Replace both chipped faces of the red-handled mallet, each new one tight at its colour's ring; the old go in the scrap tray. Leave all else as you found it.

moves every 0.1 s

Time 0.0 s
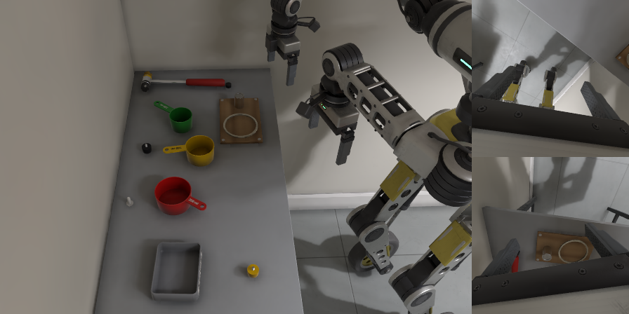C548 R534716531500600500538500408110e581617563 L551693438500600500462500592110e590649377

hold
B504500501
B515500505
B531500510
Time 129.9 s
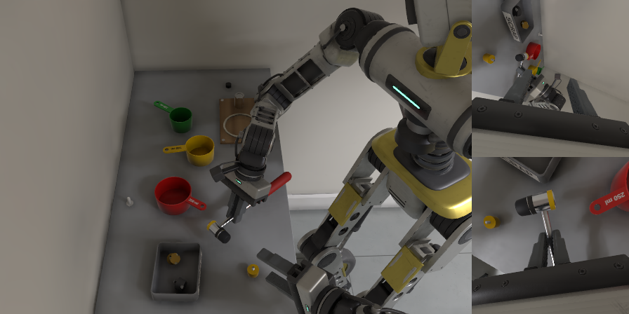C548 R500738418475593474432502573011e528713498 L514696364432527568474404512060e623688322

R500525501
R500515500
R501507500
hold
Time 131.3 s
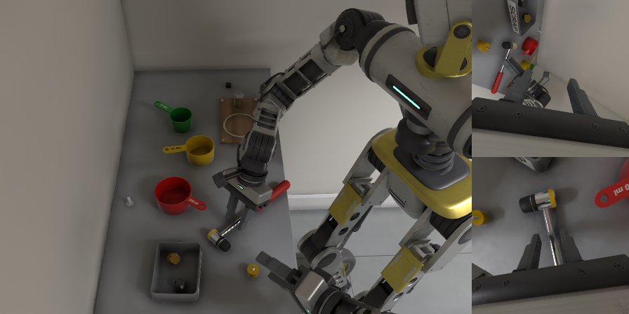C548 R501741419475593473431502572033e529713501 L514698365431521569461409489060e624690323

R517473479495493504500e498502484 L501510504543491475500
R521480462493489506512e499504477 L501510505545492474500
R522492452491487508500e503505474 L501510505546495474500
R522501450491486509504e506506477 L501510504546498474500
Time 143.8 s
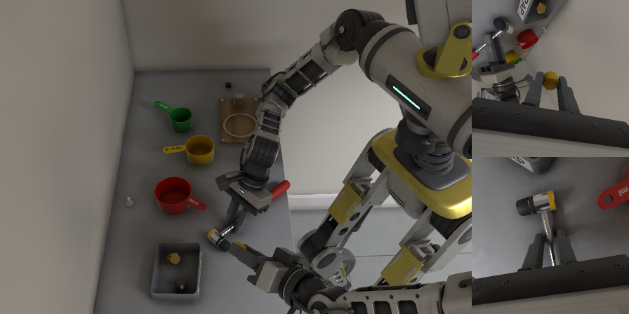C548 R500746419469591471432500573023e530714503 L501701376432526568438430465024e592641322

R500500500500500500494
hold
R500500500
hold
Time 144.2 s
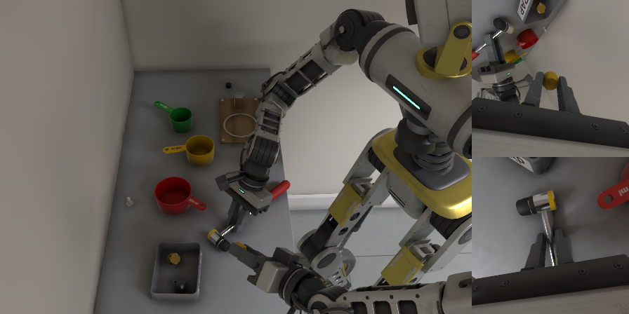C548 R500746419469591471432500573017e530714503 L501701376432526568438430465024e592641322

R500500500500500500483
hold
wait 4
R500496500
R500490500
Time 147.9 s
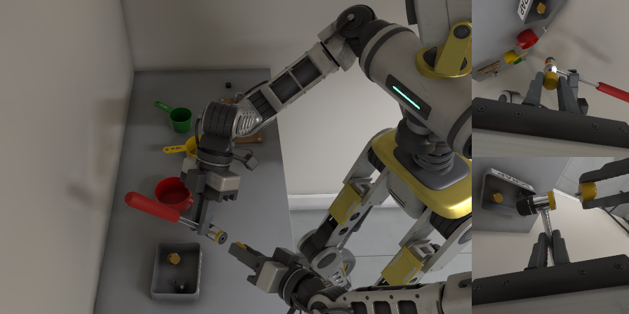C548 R483695382479582447569474432011e513694465 L501701376432526568438430465024e592641322

L497501503
L495502506
L492503509500499500500
L490503511
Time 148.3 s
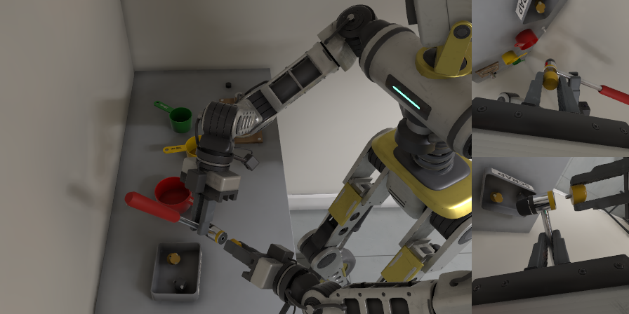C548 R483695382479582447569474432011e513694465 L499702379431526568438430464024e590642323

L492502508
L496501504498500501500
L498500502491503508500
L499500501484506516500
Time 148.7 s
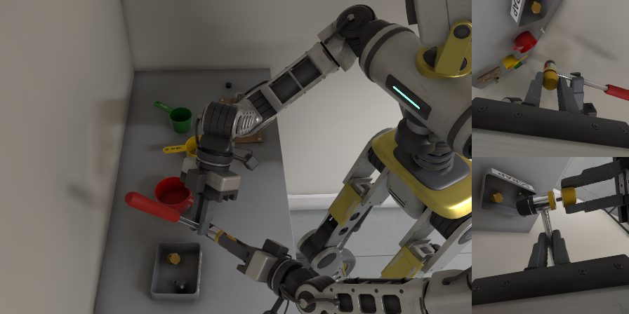C548 R483695382479582447569474432011e513694465 L497703381431527567444422473024e588644323

L499501501481507519500
L500501501480508519500
L500500501480508519500
L499500501480507520500
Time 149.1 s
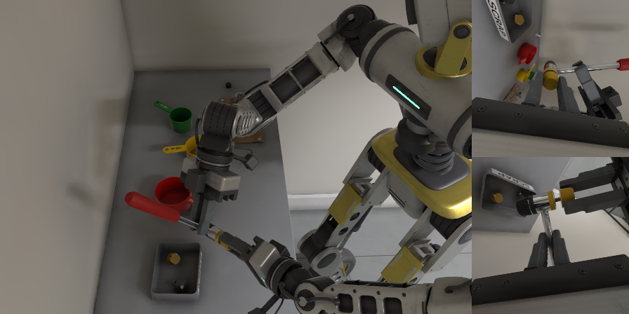C548 R483695382479582447569474432011e513694465 L496703382431526567468405504024e590648322

L499500501480507519500
L499500501480508518500
L499500501484507516500
L499501501488505513500
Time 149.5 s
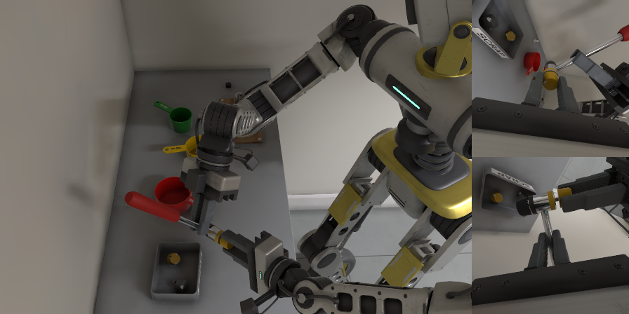C548 R483695382479582447569474432011e513695465 L496703382431526568495405532024e591651321

L499500501489503511500
L499500501487504512500
L499500501478508520500
L499500501469511529500
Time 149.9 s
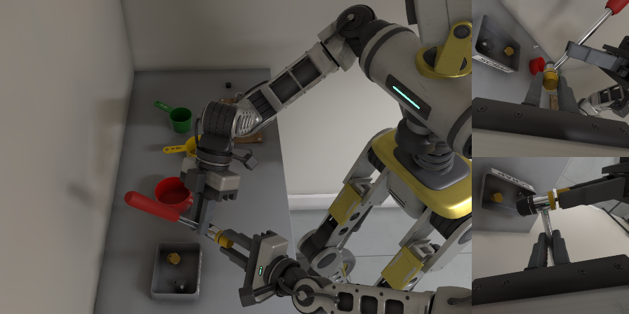C548 R483695382479582447569474432011e513695465 L495703382431526567523420555024e592654321

L500500500464513534500
L500500500463514535500
L500500500464513534500
L500500501464513534500
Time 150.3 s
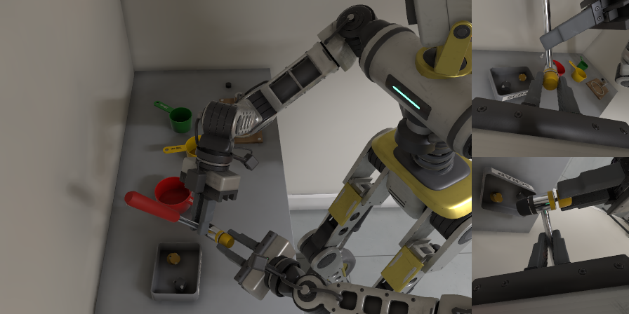C548 R483695382479582447569474432011e513695465 L496703382431526567565481574024e595660320

L500500500463513535500
L499500501463514535500
L499500501464514534500
L500500501464513534500
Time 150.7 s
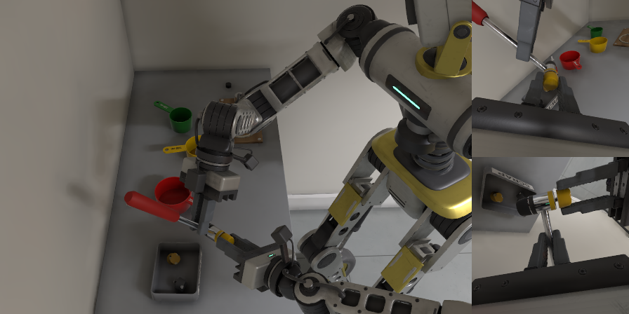C548 R483695382479582447569474432011e513694465 L495703382431526567569554549024e597665320

L500500500464513535500
L500500500464514535500
L500500500463514535500
L500500501463513535500
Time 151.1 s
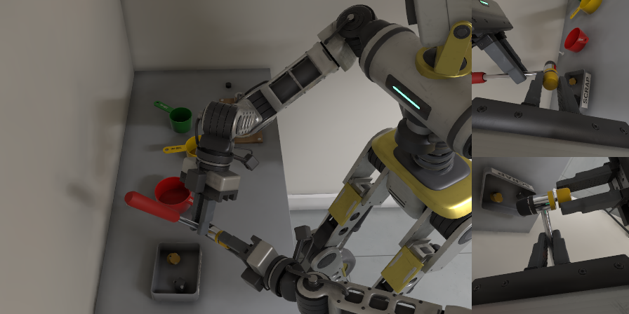C548 R483695382479582447569474432011e513694465 L496703382431526567531595495024e599670320

L500500501464513535500
L499500501464514534500
L499500500464514534500
L500501500464514535500
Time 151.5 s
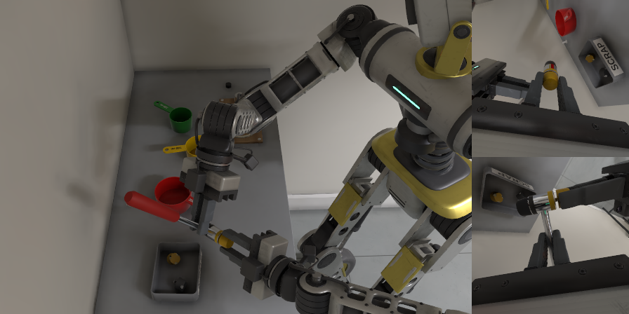C548 R483695382479582447569474432011e513694465 L495703382431526567476579444024e600676321

L500501500464514535500
L500500501463513535500e502509503
L499500501463513534500
L499500501464514534500
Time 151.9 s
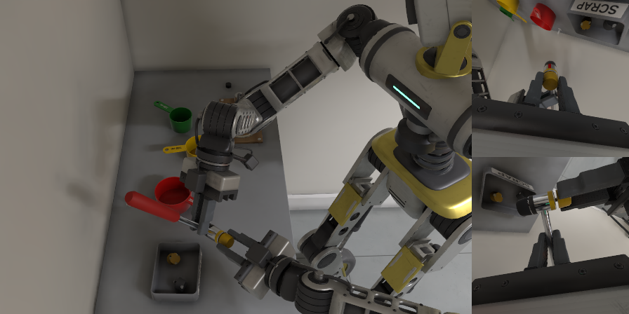C548 R483695382479582447569474432011e513694465 L495703382431526567435517426024e602681323

L500501500464514534500
L500500500463514535500
L500500501463514535500
L499500501464514535500
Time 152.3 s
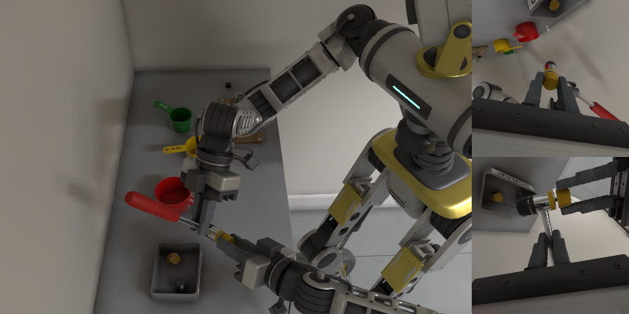C548 R483695382479582447569474432011e513694465 L496703382431526567432444452024e603687325

L499500501464514535500
L500500500463514535500e500508504
L500500500463514535500
L499500501464514534500
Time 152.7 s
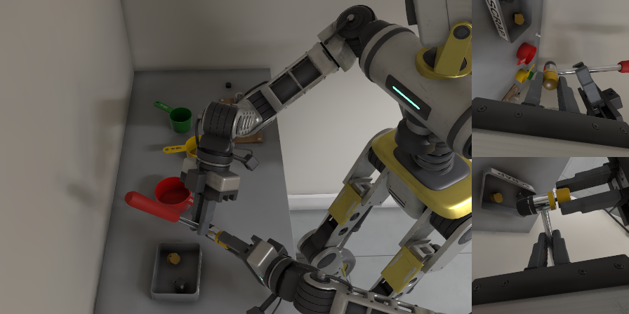C548 R483695382479582447569474432011e513695465 L495703382431526567470405506024e604692328

L499500501464514534500
L500500501466513532500
L500500500478508520500
L500500501492503507500
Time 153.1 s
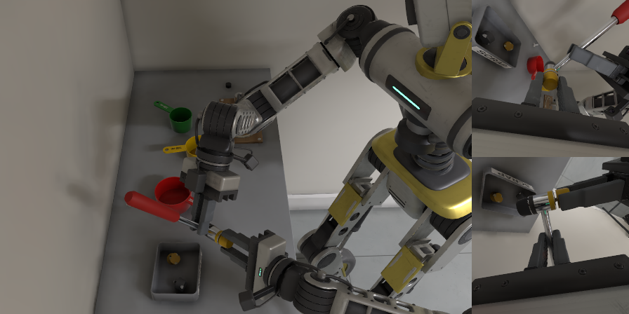C548 R483695382479582447569474432011e513695465 L495703382431526567510411544024e604696330

hold
hold
L499500500500500500513
hold
hold
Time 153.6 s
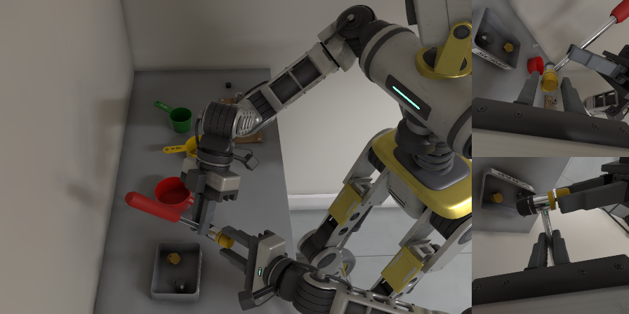C548 R483696382479582447569474432011e513695465 L495703382431526567510411545037e604696330

hold
L501500500502499497500
L501500500515494485500
L500500500530489472500e499491494
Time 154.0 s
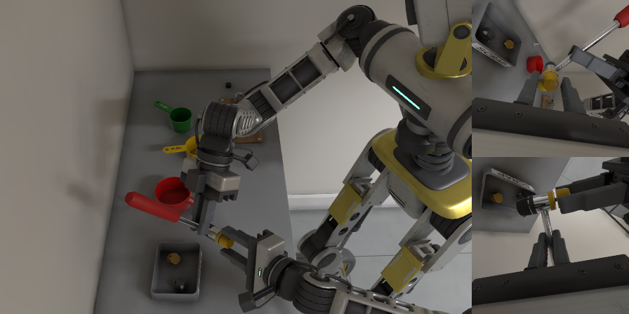C548 R483695382479582447569474432011e513695465 L495703382431526567500407536037e604695330

L500500500536486465500
L500500500537486464500
L500499500537486464500
L500500500538486464500
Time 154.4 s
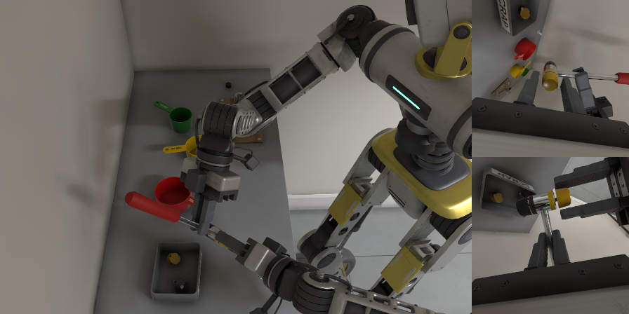C548 R483695382479582447569474432011e513695465 L495703383431527567448417480037e603690327

L500500500538485464500
L500500500537486464500
L500499500537486465500
L501500500537486465500
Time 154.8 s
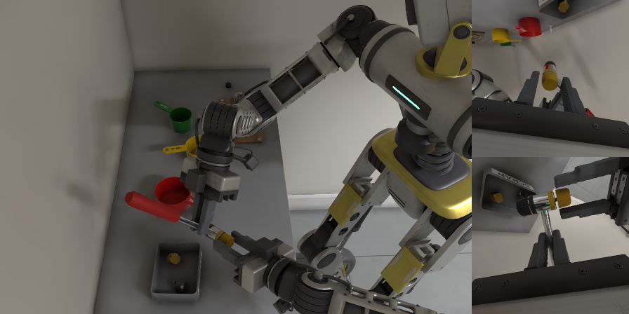C548 R483695382479582447569474432011e513695465 L495703383431526567428478434037e602686325

L501500500537486464500e497484494
L500500500537486464500
L500500500537485464500
L500500500537486464500
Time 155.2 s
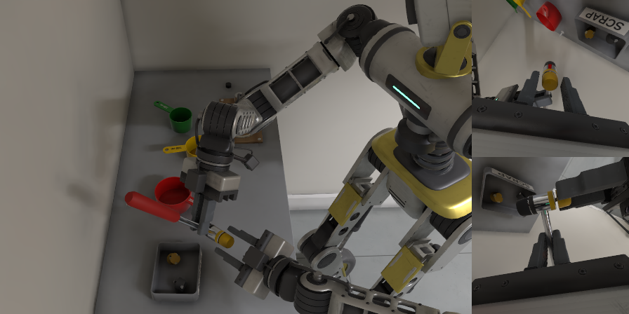C548 R483695382479582447569474432011e513694465 L495704383431526567452553430037e601680322

L500499500537486465500
L500500500537486465500
L500500500537486464500
L500500500537486464500
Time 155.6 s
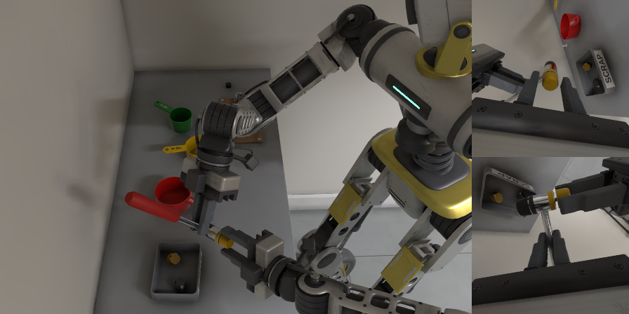C548 R483696382479582447569474432011e513694465 L495703383431526567506595469037e600674321

L500500500537486464500
L501500500537486465500
L500499500537486465500
L500500500537486464500
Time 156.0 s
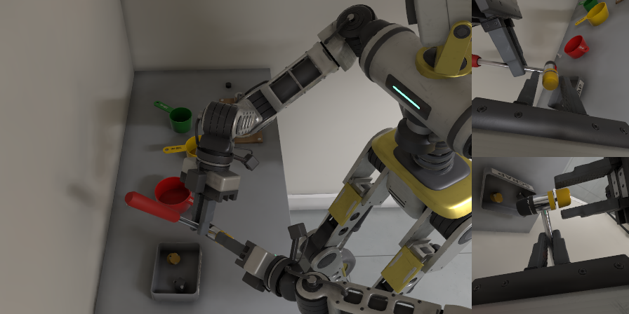C548 R483695382479582447569474432011e513694465 L495703382431526567556578528037e598669320

L500500500537486464500
L500500500537486465500
L500500501537486465500
L500500501537487465500
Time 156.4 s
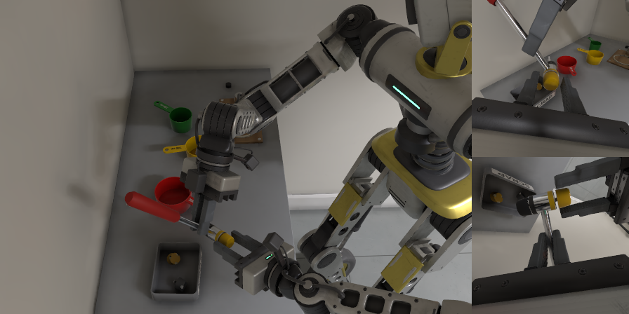C548 R483695382479582447569474432011e513694465 L495704382430526567571513569037e596664320

L500499500537487464500
L500499500537486464500
L500500500537486465500
L501501500537486465500
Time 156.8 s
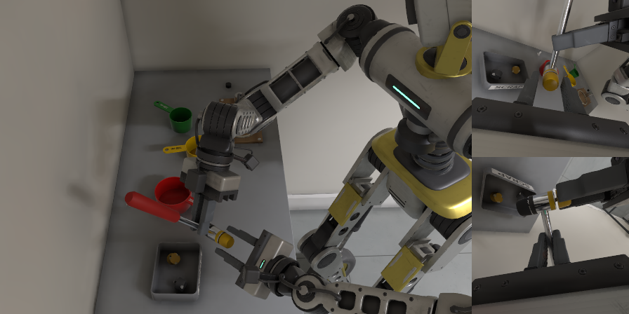C548 R483695382479582447569474432011e513694465 L495703383431526567543440567037e594659320

L500500500537486464500
L500499501534487467500e491483503
L500499500521492480500
L500500500507498493500
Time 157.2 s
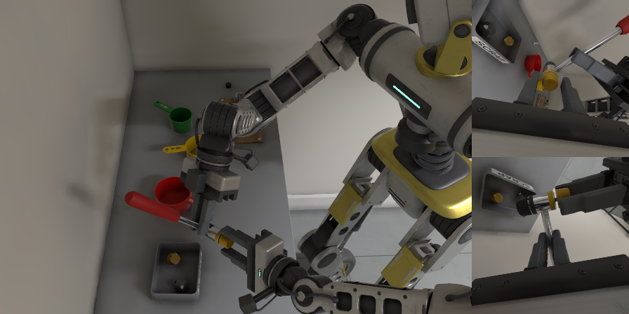C548 R483695382479582447569474432011e513694465 L495703383431526567498406534037e591653321

L500501500501500499500
L500500500500500500463
hold
hold
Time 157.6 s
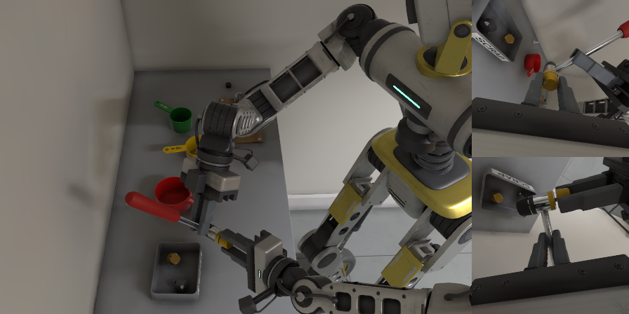C548 R483696382479582447569474432011e513694465 L495703383431526567496406533024e591652321

hold
L500500500497501503500
L500500500484506515500
L500500500470511529500
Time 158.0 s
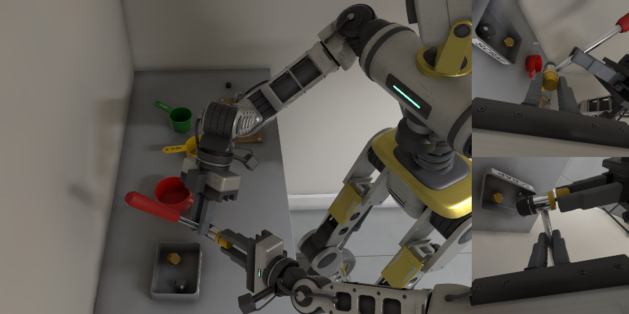C548 R483695382479582447569474432011e513694465 L495703383431526567507410542024e591653321

L501500500464514535500
L501500500463514535500
L500500500463514535500
L500500500463514536500
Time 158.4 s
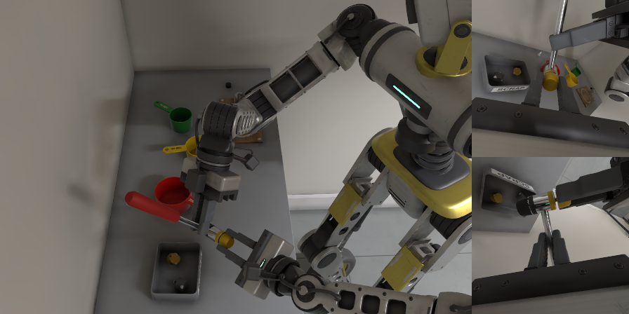C548 R483695382479582447569474432011e513694465 L495703383431526567556461573024e594659320

L500500500463514536500
L500500500463514535500
L500500500463514535500
L500500500463514536500
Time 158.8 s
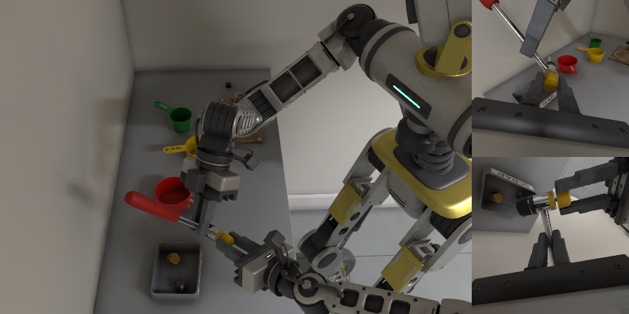C548 R483695382479582447569474432011e513694465 L495703383431526567572537559024e596665320

L500500500462514536500
L500500500462514535500
L500500500463514535500
L500500500463514535500
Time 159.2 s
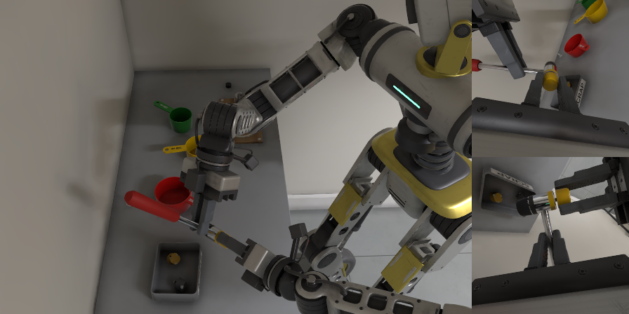C548 R483695382479582447569474432011e513694465 L495703383431526567543590509024e598670320

L500500500463514535500
L500500500463514536500
L500500500462514536500
L500500500463514535500
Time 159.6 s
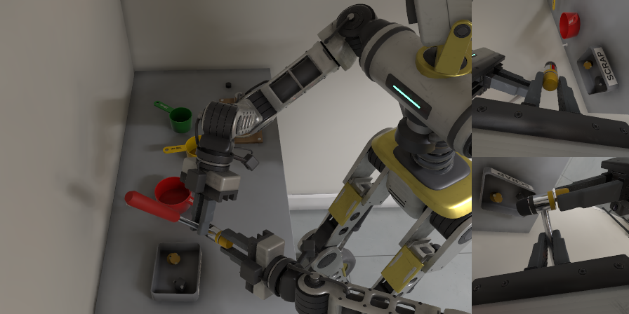C548 R483695382479582447569474432011e513694465 L495703383431526568487587453024e600676321

L500500500463514535500
L500500500463514536500
L500500500463514536500
L500500500463513536500
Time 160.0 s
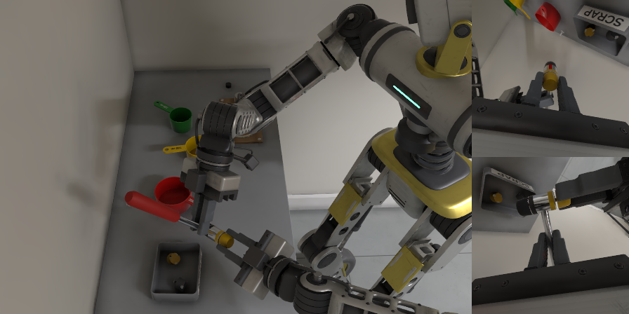C548 R483695382479582447569474432011e513694465 L495703383431526568440531427024e602682323

L500500500463513536500e502510503
L500500500463514536500
L500499500462514536500
L500499500463514536500
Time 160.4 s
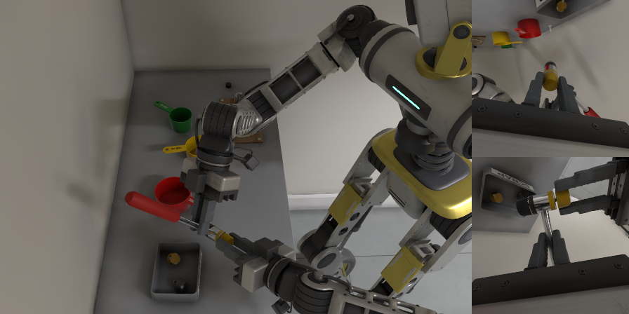C548 R483695382479582447569474432011e513695465 L495704383431526567429455445024e602687325

L500500500463514536500
L500500500463514536500
L500500500463514536500
L500500500463514536500
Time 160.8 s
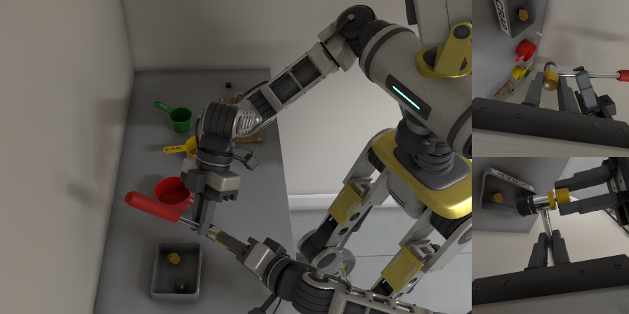C548 R483695382479582447569474432011e513695465 L495704383431526568462407498024e603693328

L500500500463514536500e501506504
L500500500465513533500
L500500500478508521500
hold
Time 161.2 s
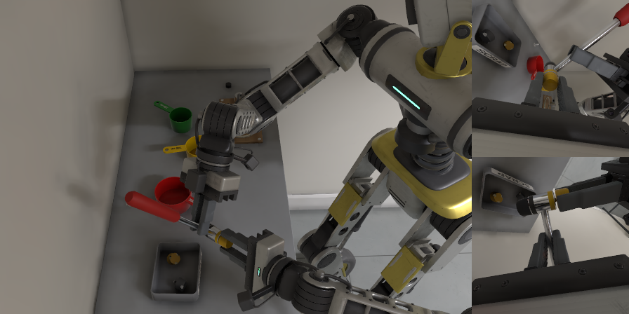C548 R483696382479582447569474432011e513695465 L495704383431526567509411544024e603695330

hold
hold
L500500500500500500513
hold
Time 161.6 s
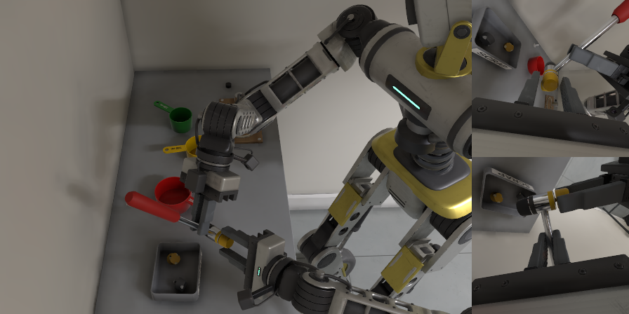C548 R483696382479582447569474432011e513695465 L495704383431526567510411545037e603695330

hold
hold
L501499500509497492500
L501499500523491478500
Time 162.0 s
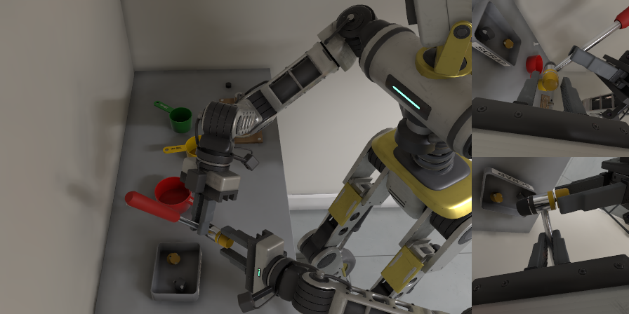C548 R483695382479582447569474432011e513694465 L495703383431526567500407536037e603695330

L500500500533487468500
L500500500537486465500
L500500500538486464500
L500500500538486464500
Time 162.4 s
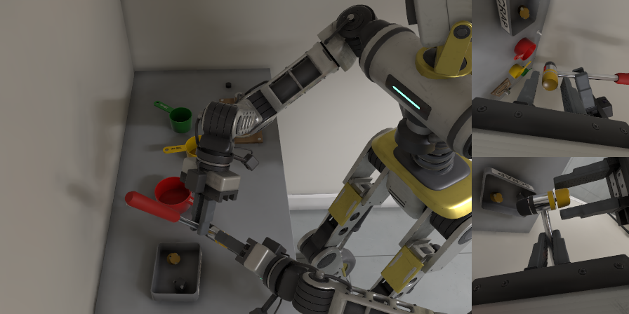C548 R483695382479582447569474432011e513694465 L495704383431526567448417479037e603692328

L500500500537486464500
L500500500537486464500e498485492
L500500500537486464500
L500500500537486464500
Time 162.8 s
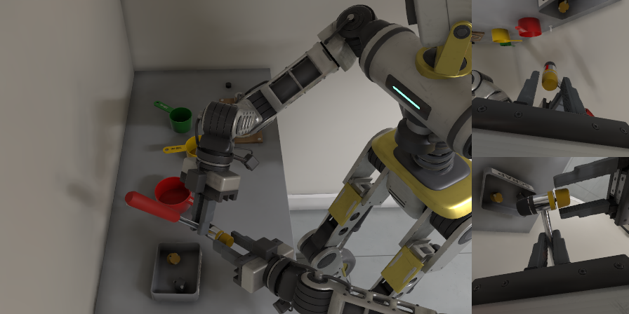C548 R483695382479582447569474432011e513694465 L495704383431526567428478435037e602686325

L500500500537486464500
L501500500537486464500
L501500500537485465500
L500499500537485465500
